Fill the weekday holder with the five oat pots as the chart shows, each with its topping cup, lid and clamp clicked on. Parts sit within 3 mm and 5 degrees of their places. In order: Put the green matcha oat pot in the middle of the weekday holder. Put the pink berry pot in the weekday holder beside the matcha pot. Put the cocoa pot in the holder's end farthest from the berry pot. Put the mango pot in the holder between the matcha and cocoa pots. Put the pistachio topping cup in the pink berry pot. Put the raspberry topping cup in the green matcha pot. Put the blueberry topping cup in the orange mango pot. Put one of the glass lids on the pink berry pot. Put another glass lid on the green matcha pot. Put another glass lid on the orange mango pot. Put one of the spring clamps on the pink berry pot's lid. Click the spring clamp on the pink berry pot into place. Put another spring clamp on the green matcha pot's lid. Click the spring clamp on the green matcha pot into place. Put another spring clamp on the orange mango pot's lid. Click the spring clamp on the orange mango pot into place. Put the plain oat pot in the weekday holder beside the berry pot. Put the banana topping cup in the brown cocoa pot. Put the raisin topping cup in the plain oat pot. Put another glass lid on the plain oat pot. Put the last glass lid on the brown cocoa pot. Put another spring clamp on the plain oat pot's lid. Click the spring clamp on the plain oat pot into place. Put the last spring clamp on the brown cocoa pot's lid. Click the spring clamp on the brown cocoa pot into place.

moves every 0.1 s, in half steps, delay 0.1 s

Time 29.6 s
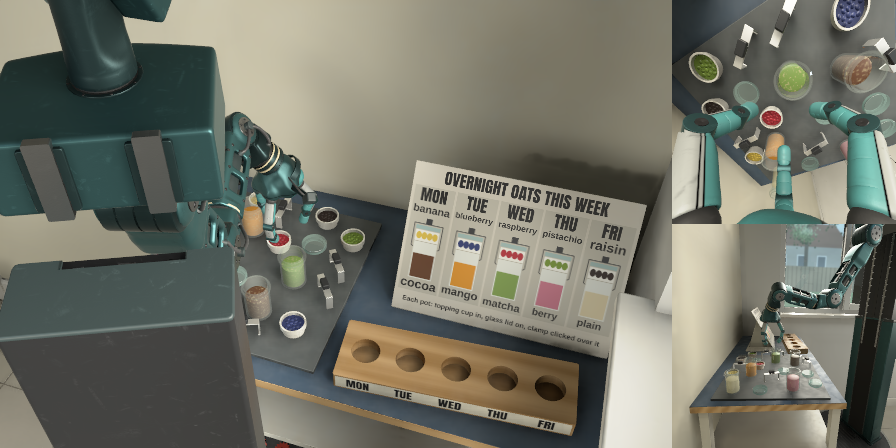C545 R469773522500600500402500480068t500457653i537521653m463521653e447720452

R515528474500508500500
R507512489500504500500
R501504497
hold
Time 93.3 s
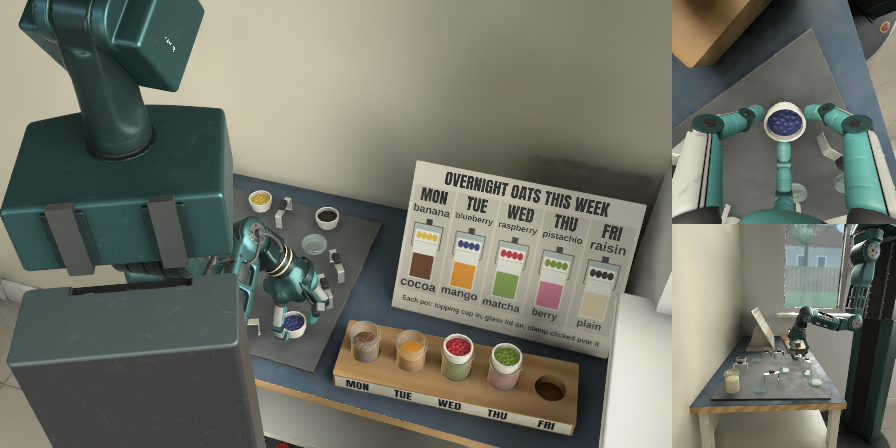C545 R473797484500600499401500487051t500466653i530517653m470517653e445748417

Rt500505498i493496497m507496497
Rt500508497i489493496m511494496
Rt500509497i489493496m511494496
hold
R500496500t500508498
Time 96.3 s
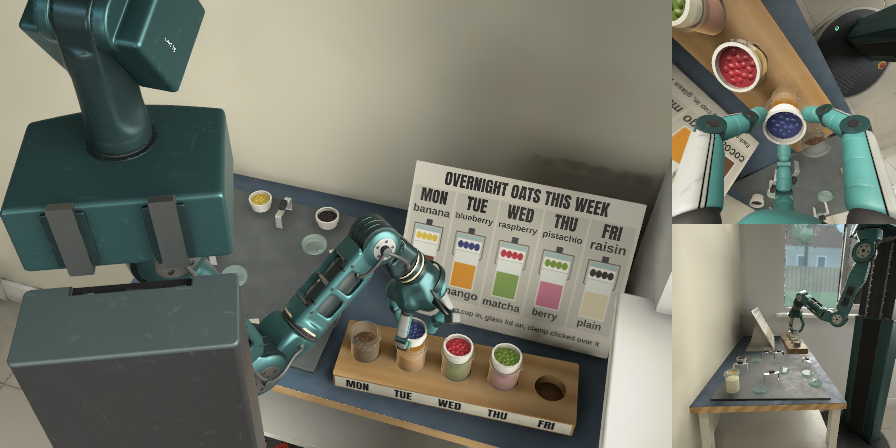C545 R528774460500600500401500490047t500469652i528516652m472516652e462745424

R500512500
R500510500
R500510500
R500510500
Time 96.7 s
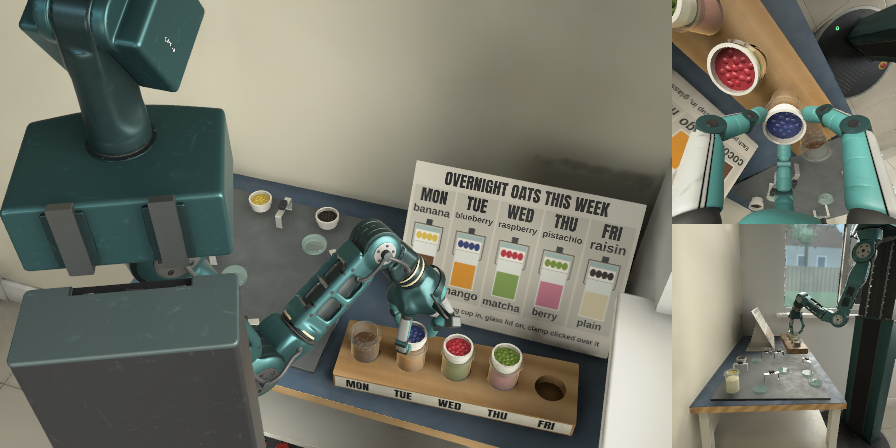C545 R528776460500600500401500490047t500469652i528516652m472516652e461746423

R500510500
R500510500
R500510500
R500510500
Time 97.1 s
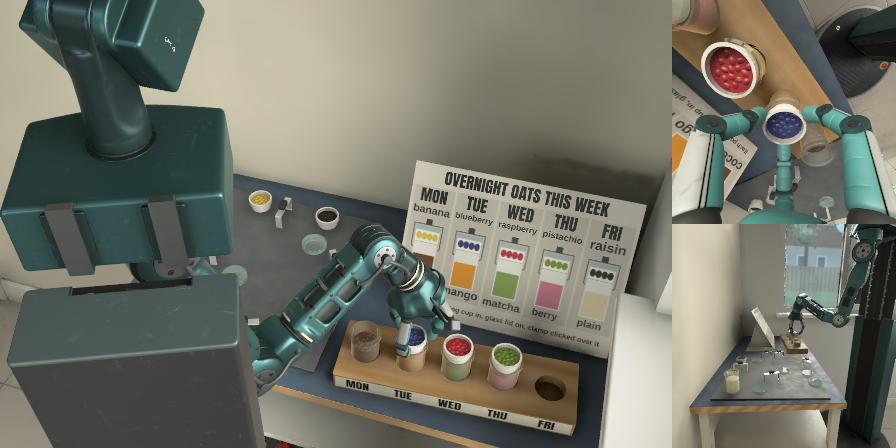C545 R528779460500600500401500490047t500469652i528516652m472516652e461746423

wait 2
Rt500506498i492495498m508496498
R500500500t500502499i497498499m503498499
Rt500499500i501500500m499500500
R498498501t500499500i501501500m499501500
R497486503t500498500i502501500m498501500
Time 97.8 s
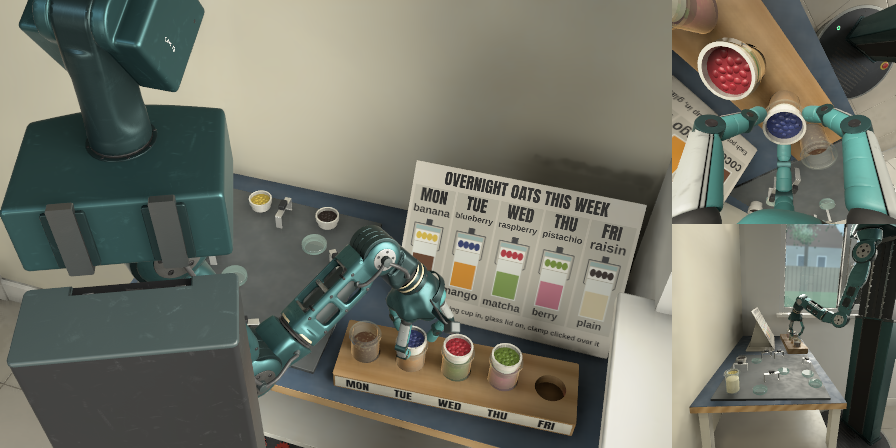C545 R528779460500600500401500490050t500467652i529517652m471517652e461746423

R490474509t500498500i502501500m498501500
R470466529t500495500i504502500m496502500
R447466549500502500500t500497500i502501500m498501500
R432474562t500495500i503502500m496502500
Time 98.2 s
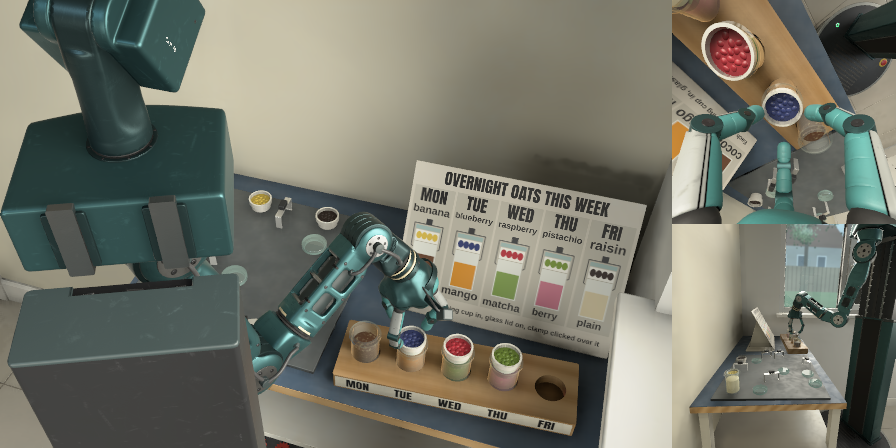C545 R522773466500600501400500491058t500463652i533519652m468519652e460746425

R422486570500504500500
R417496569500506500500
R417502567501506502500
R416506565499506503500
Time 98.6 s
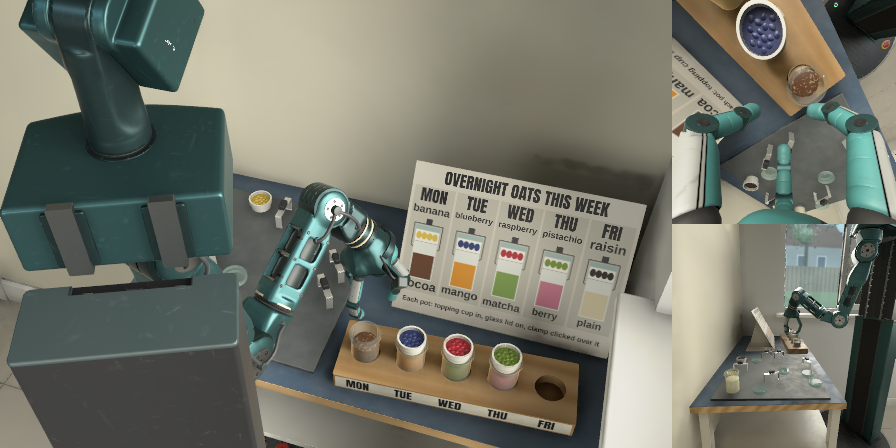C545 R505771481501600501400501494063t500460652i534520652m465520652e456745430

R414508564499506503500
R411510563501506502500
R410510559500508500500
R409512557500508500500
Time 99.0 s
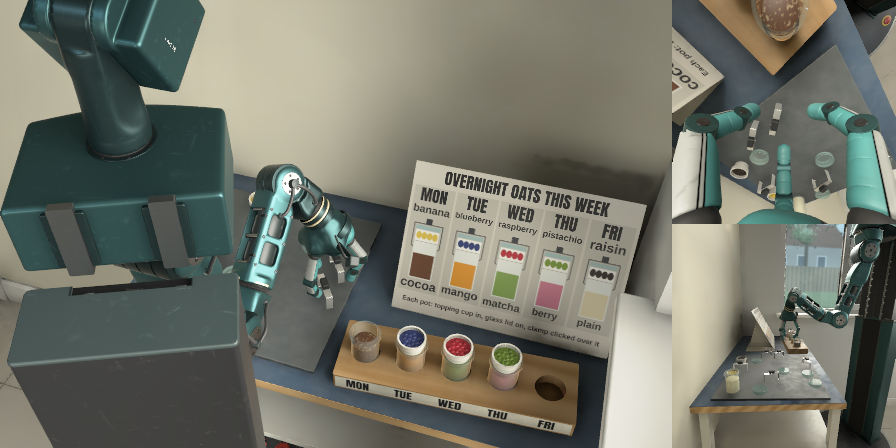C545 R485773494501600500400501500063t500460652i534520652m465520652e451744437

R409512555501506502500
R408512553501506502500
R407512551501506502500
R405512550501506502500
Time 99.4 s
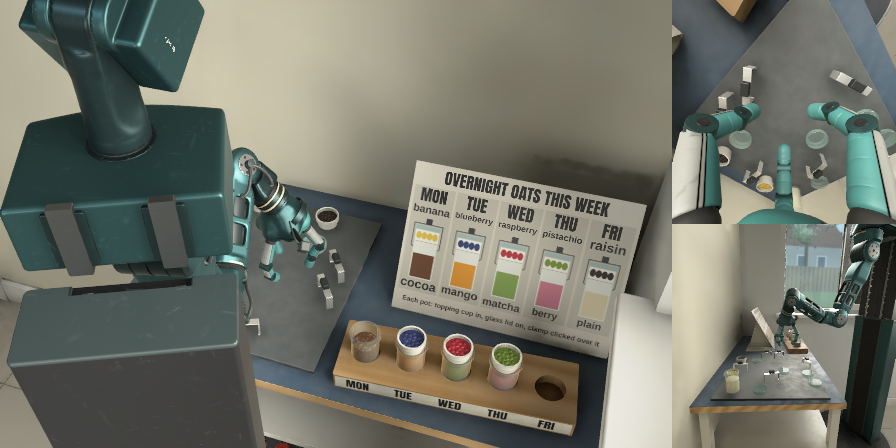C545 R465776506501600500400501504063t500460652i534520652m465520652e445741445

R406512546
R409512543501502502500
R417512536501502502500
R439510526
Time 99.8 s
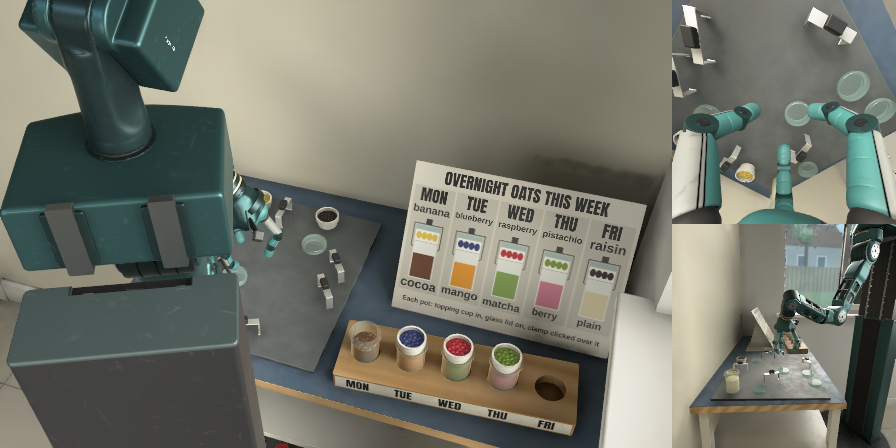C545 R446779515501600500400501507063t500460652i534520652m465520652e438737453

R463506516
R484502508
hold
R500500500
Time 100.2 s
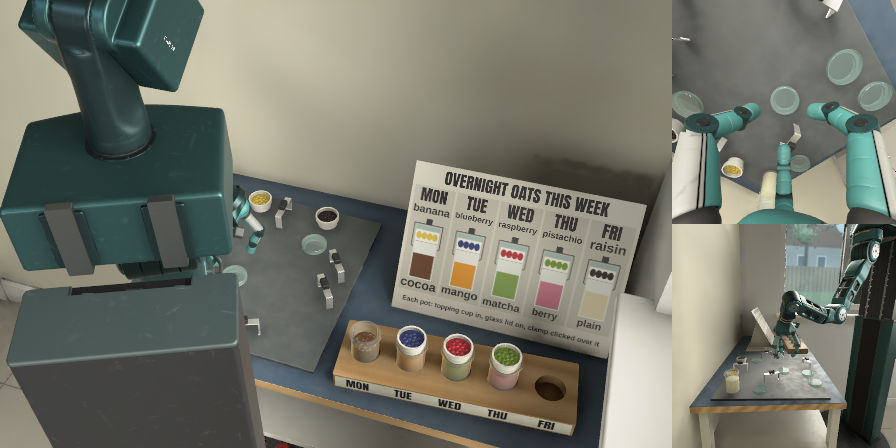C545 R441780517500600500400500507063t500460652i534520652m465520652e436736455

hold
R500502500
R500508500
R500516500
R500528500
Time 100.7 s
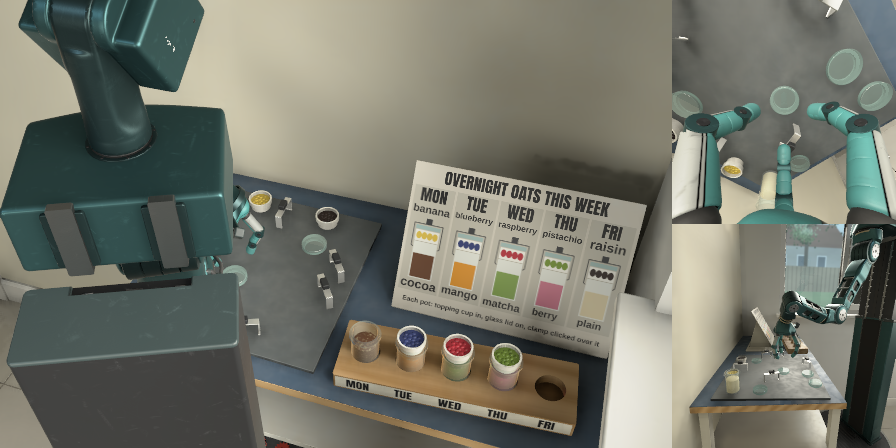C545 R441781517500600500400500507063t500460652i534520652m465520652e436736455

R499542498500502500500
R499550498
R500554500
R500552500
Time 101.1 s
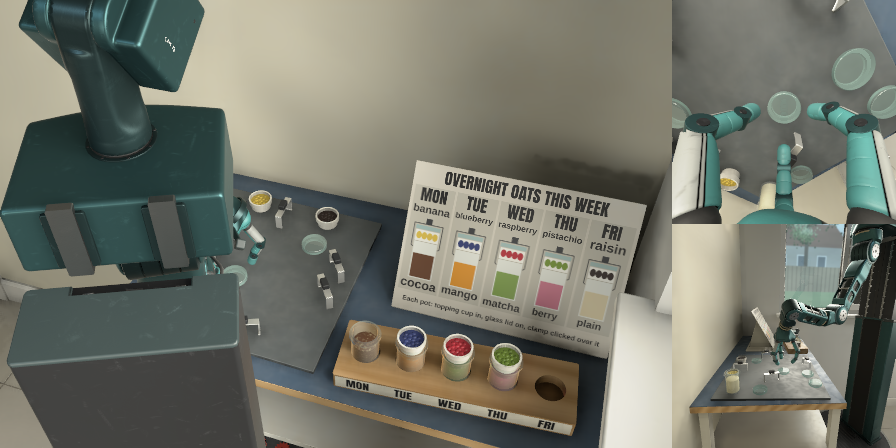C545 R441790517500600500400500508063t500460652i535520652m465520652e436736454

R502546499500500500500t500502500i498499500m502499500
R500534500t500505500i496498500m504498500
R500520500
R500508500t500505500i496498500m504498500
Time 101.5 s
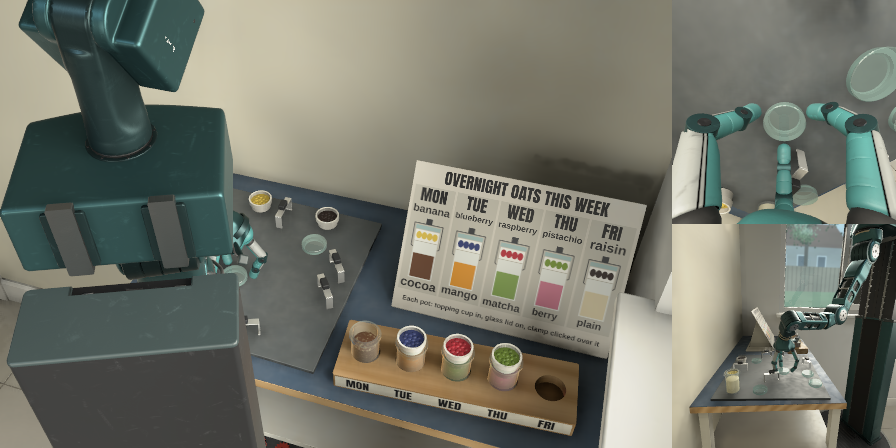C545 R441799517500600499400500508058t500463652i532519652m468519652e436736454

Rt500505500i496498500m504498500
Ri496498500m504498500
R500500500t500501500i498499500m502499500
Rt500504498i494496498m506497498
Rt500508497i490494496m510494496
R500498500i489494496
R503488497
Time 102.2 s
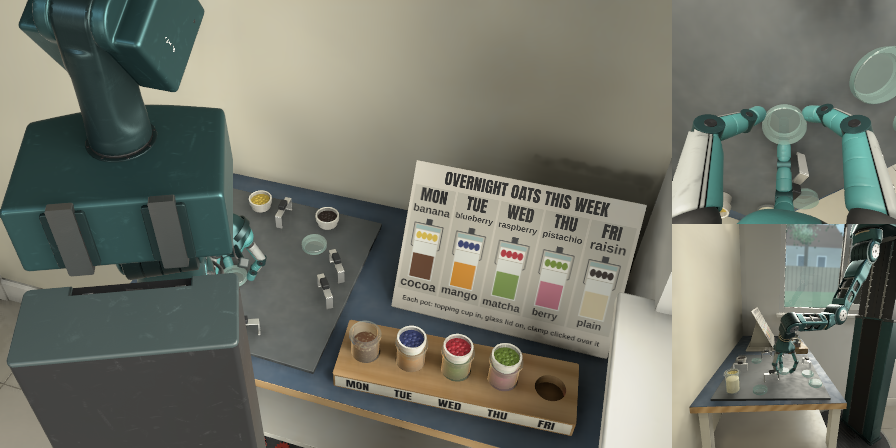C545 R441800517500600500400500508049t500468652i529516652m471517652e436736454

R509474495
R529456486
R551444475
R570446462500498500500
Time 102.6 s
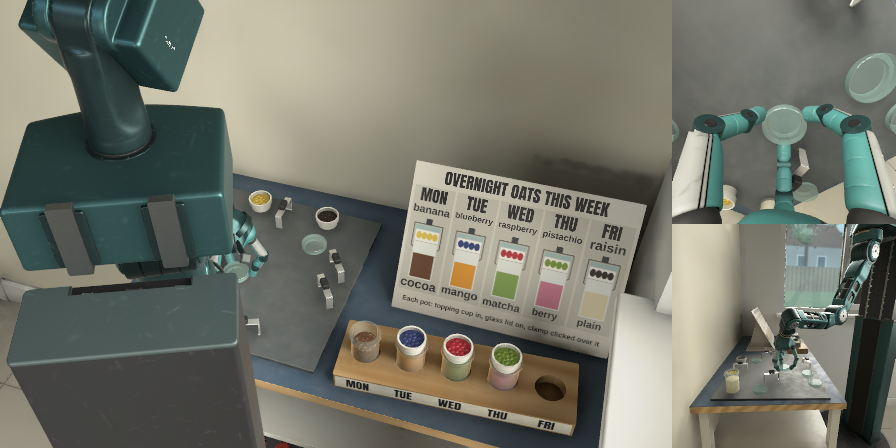C545 R445793515500600500400500508049t500468652i528516652m471516652e439738450

R581454457
R588464454
R590470454497498499500
R592474453497496499500
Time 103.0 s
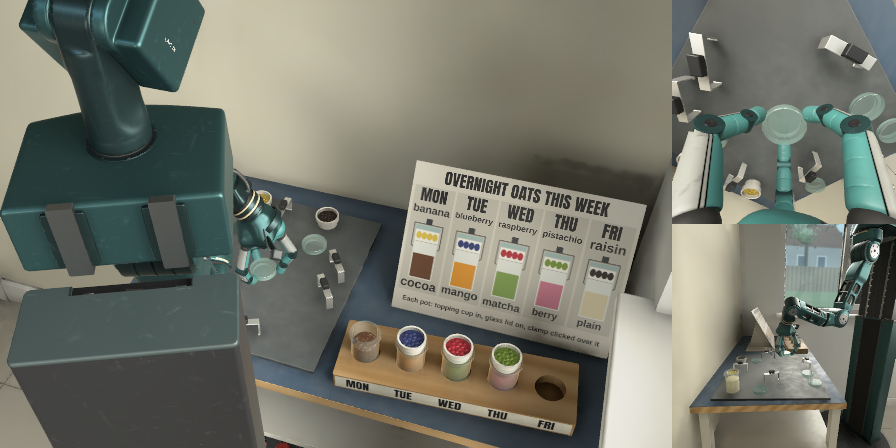C545 R463783506500600500400500507049t500468652i528516652m472516652e445742442

R591478451500496500500
R591480451500496500500
R593482450499494498500
R594484452499494498500
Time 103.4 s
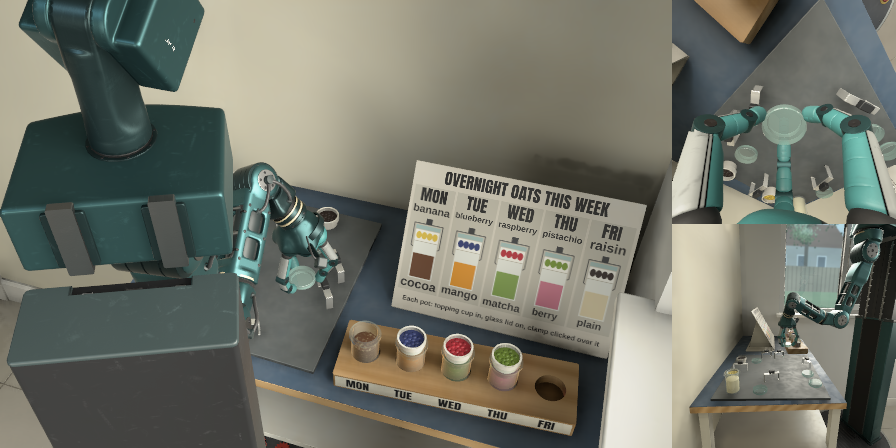C545 R483778495499600500400499503049t500468652i528516652m472516652e451744435

R594484452499496498500
R593484450499496498500
R591484451499494498500
R591484451500494500500
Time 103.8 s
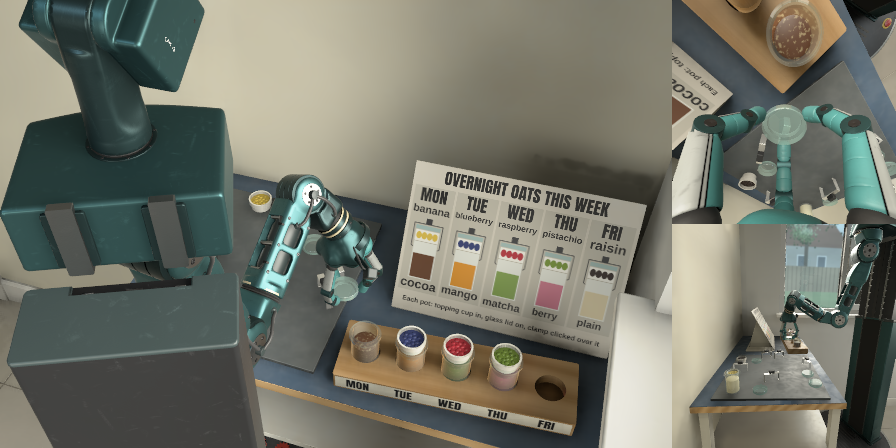C545 R503775485500600499400499499049t500468652i528516652m472516652e457745432

R594484452502496499500
R594484452501496497500
R592484453499494498500
R591486451
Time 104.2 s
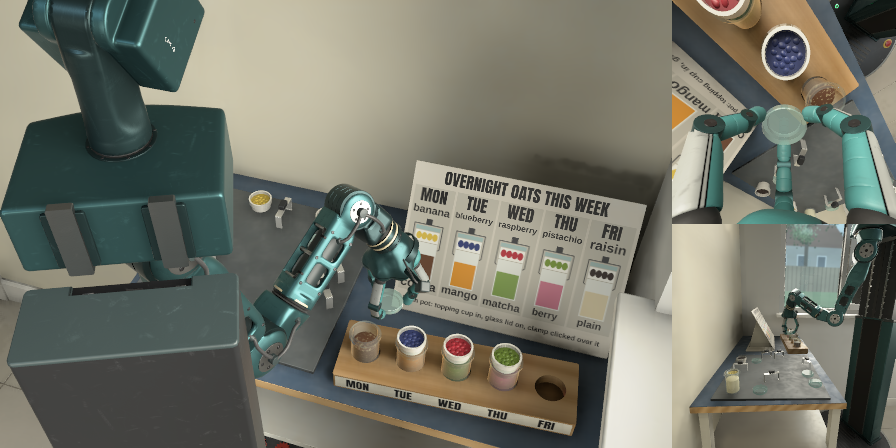C545 R523772474499600500400499495049t500468652i528516652m472516652e466743431

R593486450499496498500
R593488450499496498500
R593490450499496498500
R593494450
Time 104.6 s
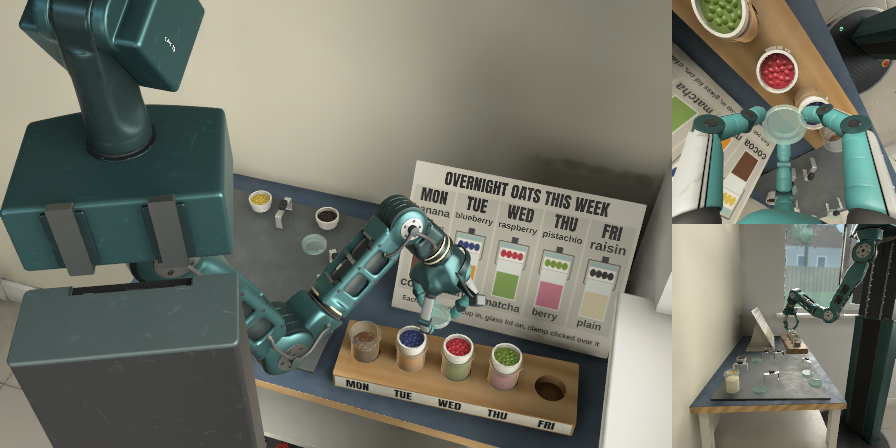C545 R543769463499600499400499492049t500468652i528516652m472516652e477739431

R594498452502498499500
R586504455
R577510460499498498500
R552518472
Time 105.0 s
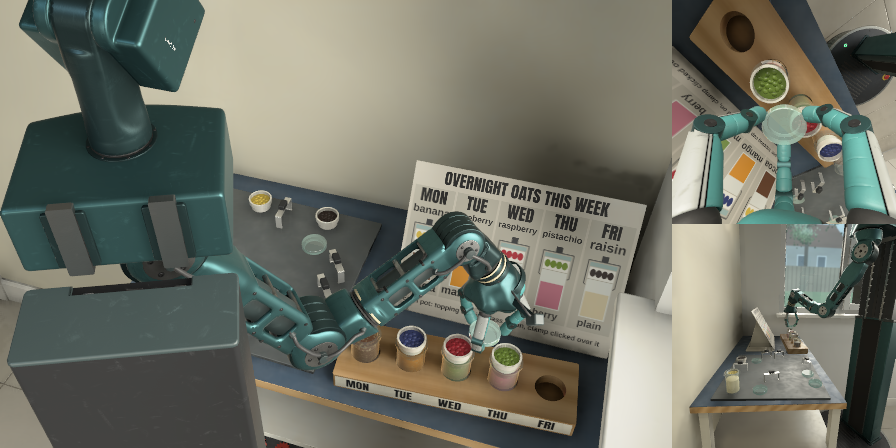C545 R563770453499600500400499491049t500468652i528516652m472516652e489734428

R525520487
R507514496
hold
hold
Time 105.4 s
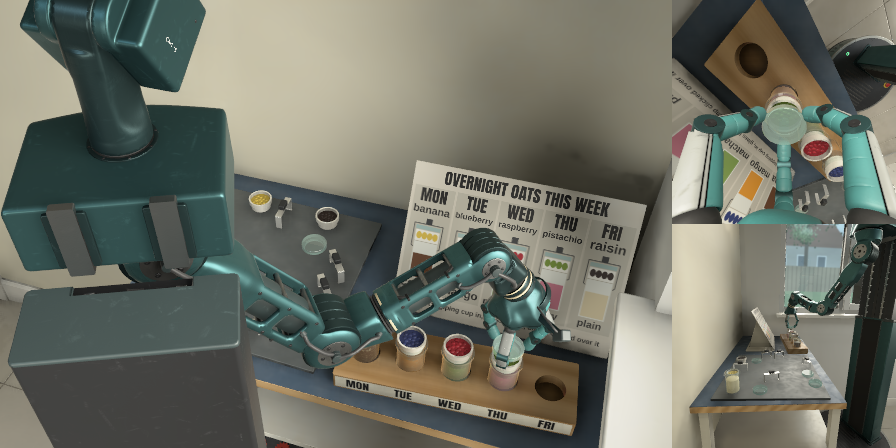C545 R568773450500600499401499490049t500468652i528516652m472516652e491733428

hold
hold
R500502500
R500506500
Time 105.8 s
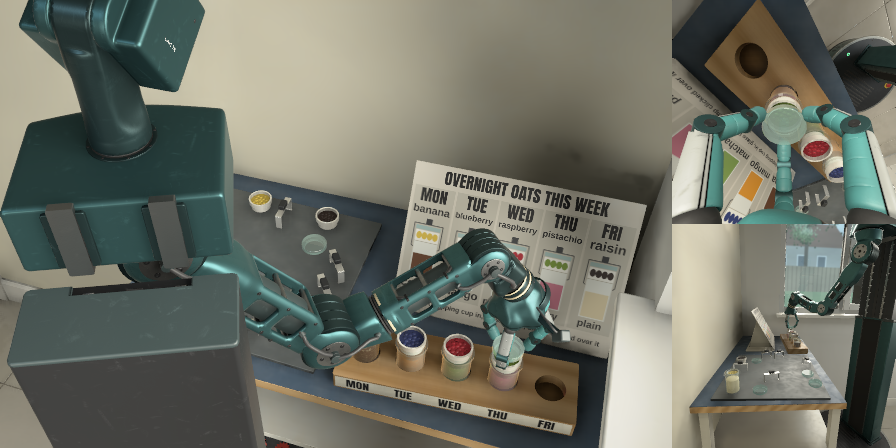C545 R568773450500600500401500490049t500468652i528516652m472516652e491733428

R500510500
R500508500
R500508500
R500508500
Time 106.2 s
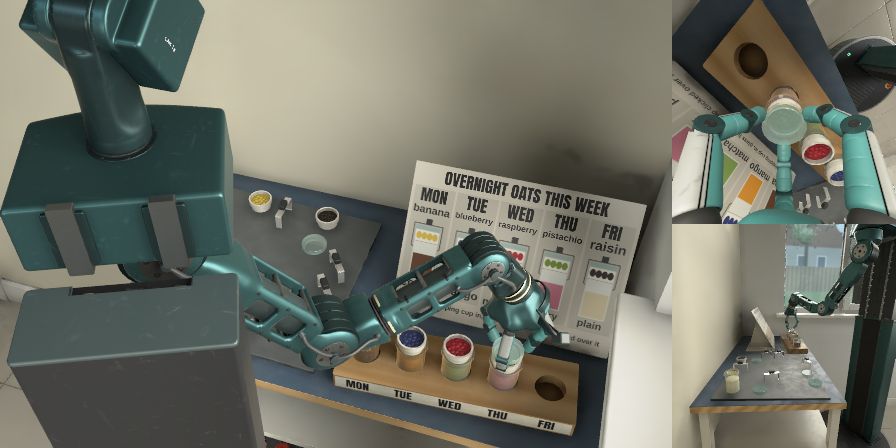C545 R569775450500600499401500490049t500468652i528516652m472516652e491733427

R500508500
R500508500
hold
hold
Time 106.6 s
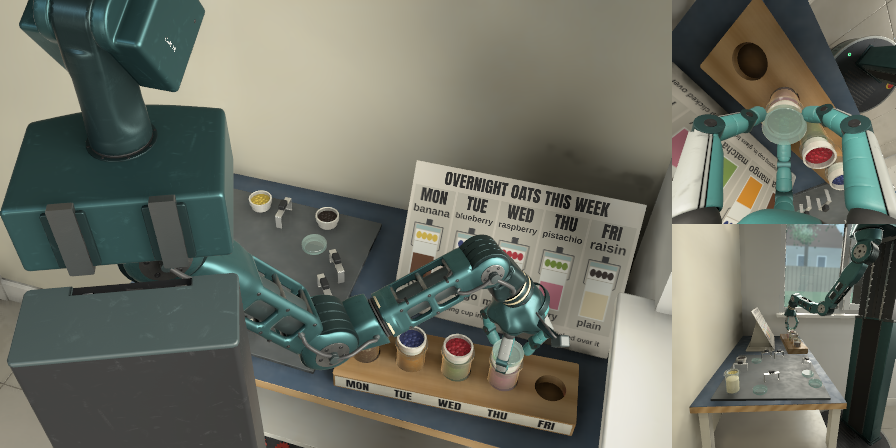C545 R569777450500600499401500490049t500468652i528516652m472516652e490733427

hold
Rt500504499i495497499m505497499
Rt500501500i499500500m501500500
R500498500t500499500i501500500m499500500
R498496501t500498500i501501500m499501500
R496486501t500498500i502501500m498501500
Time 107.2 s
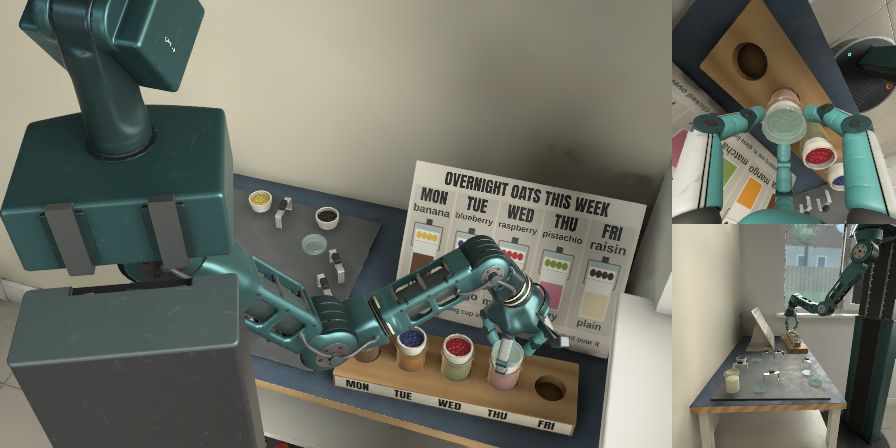C545 R569777450500600500400500490052t500466652i530517652m470517652e490733427

R489474504t500497500i502501500m498501500
R463464510i503501500m498501500
R435460519t500498500m498501500
R414468526500498500500t500497500i503502500m497502500
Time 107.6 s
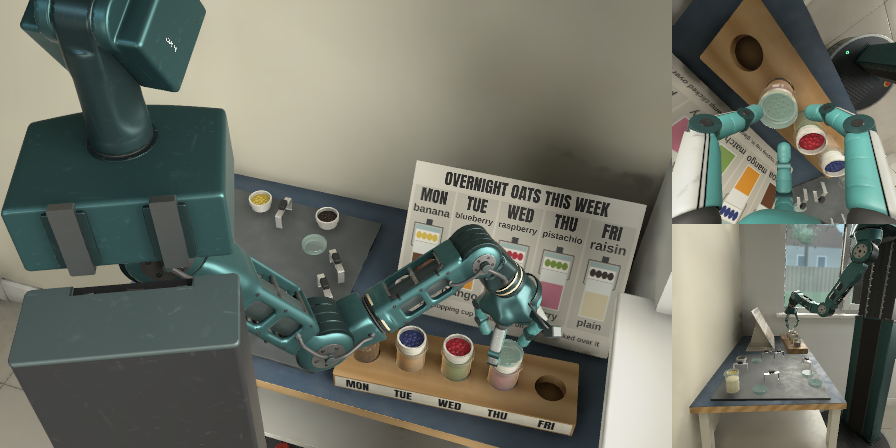C545 R561769453500600500400500490058t500463652i532519652m468519652e486736428

R402482530
R397492532501496502500t500498500
R397498532501496502500
R397502532499496503500
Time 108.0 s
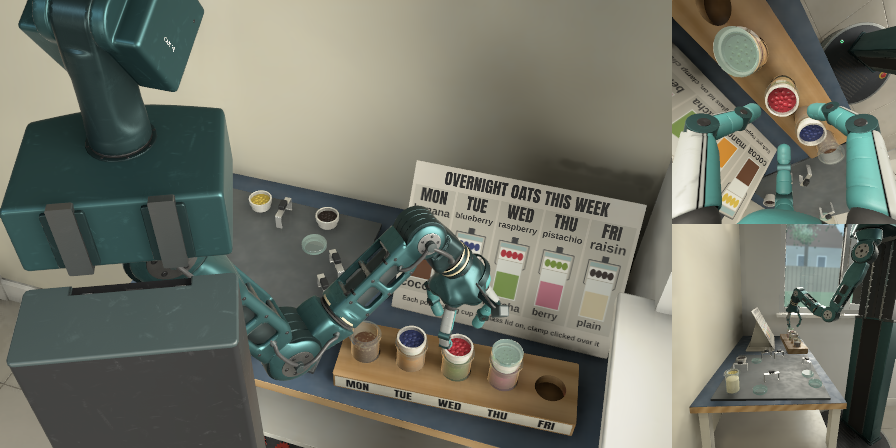C545 R540767459501600500401501488063t500460652i535520652m465520652e472742428

R397506532499494503500
R397508532501492502500
R397510532501494502500
R397510532501494502500
